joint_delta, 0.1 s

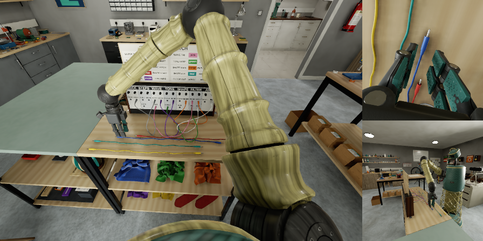R joints 125 23 33 99 -55 -51 -2, 774 -147 49, 0 0 -100, 75 -66 0, 28. Torso joints 624. Base. Head -37 40. Camera 118 -52 621, 61 -46 -65, -60 -80 0

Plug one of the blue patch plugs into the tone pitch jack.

R498500499501498506502500 B500500500
